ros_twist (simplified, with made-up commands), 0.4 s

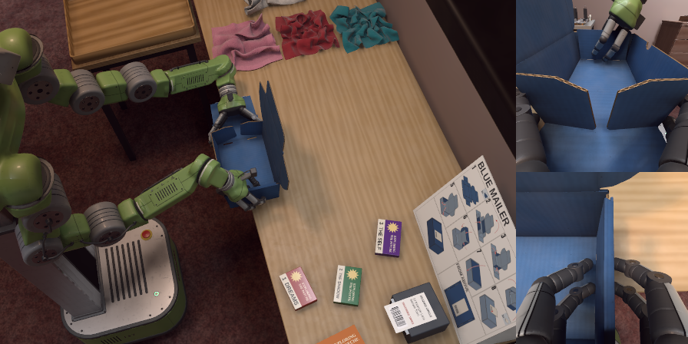R 591 -115 787, 50 0 -87, -1 -100 0, 21, tips 18 -18 147, 18 18 146, -18 17 146, -18 -17 146. L 591 105 787, -2 -96 -29, -100 2 0, 126, tips 18 92 135, 18 -100 132, -18 -90 136, -18 89 137. Base. Camera 529 -974 2398, 5 50 -86, 97 -24 -9

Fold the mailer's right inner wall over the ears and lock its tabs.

right_twist: {linear: {x: 0.000, y: 0.000, z: 0.000}, angular: {x: 0.00, y: 0.00, z: 0.00}}
right_gripper: {position: 0.020}
right_thumb: {thumb_x: 0.000, thumb_y: 0.000, thumb_z: 0.000}
right_index: {index_x: 0.000, index_y: 0.000, index_z: 0.000}
right_middle: {middle_x: 0.000, middle_y: 0.000, middle_z: 0.000}
right_ring: {ring_x: 0.000, ring_y: 0.000, ring_z: 0.000}
left_twist: {linear: {x: 0.000, y: 0.000, z: 0.000}, angular: {x: 0.00, y: 0.00, z: 0.00}}
left_gripper: {position: 0.126}
left_thumb: {thumb_x: 0.000, thumb_y: -0.015, thumb_z: 0.005}
left_index: {index_x: 0.000, index_y: 0.033, index_z: 0.025}
left_middle: {middle_x: 0.000, middle_y: 0.034, middle_z: 0.016}
left_ring: {ring_x: 0.000, ring_y: -0.032, ring_z: 0.012}
cmd_vel: {linear: {x: 0.000, y: 0.000}, angular: {z: 0.000}}
